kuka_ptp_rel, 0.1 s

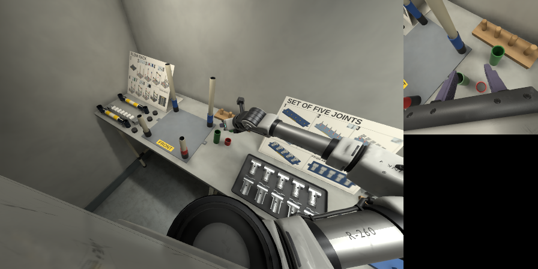R joints 72 103 -98 130 -108 38 35, 727 38 141, 54 39 -74, 58 -81 0, 54. Torso joints 685. Base. Camera 243 22 621, 61 19 -77, 29 -96 0

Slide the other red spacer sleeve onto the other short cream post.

PTP_REL {A1 0.30, A2 -0.69, A3 -1.32, A4 -1.62, A5 6.49, A6 -0.58, A7 -10.38}
